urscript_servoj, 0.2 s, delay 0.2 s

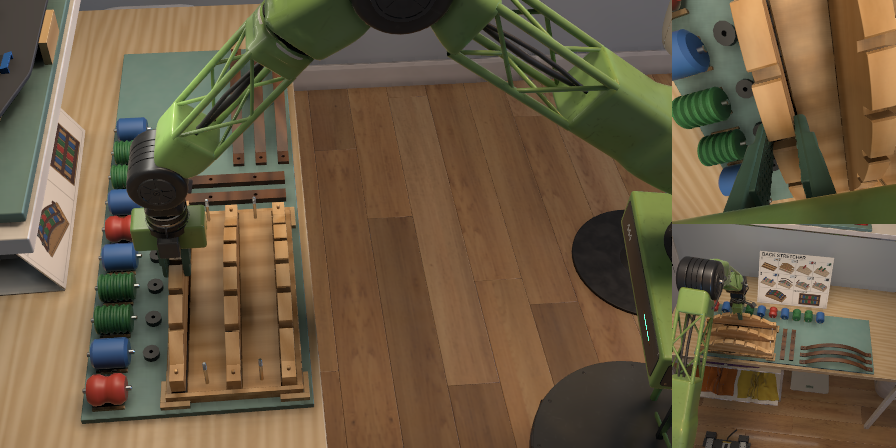R joints -7 49 92 -3 39 -91, 936 97 874, 1 -4 -100, -98 -18 0, 22. Torso joints 648. Base. Camera 605 1011 2001, 5 -68 -73, -100 -9 1
servoj([-0.1195, 0.8604, 1.5982, -0.0574, 0.6769, -1.5887])
rq_move(202)
set_torso([0.648])
set_base([0.000, 0.000, 0.0000])

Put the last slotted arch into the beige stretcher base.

servoj([-0.1226, 0.8670, 1.6000, -0.0576, 0.6686, -1.5853])
rq_move(223)
set_base([0.000, 0.000, -0.0004])
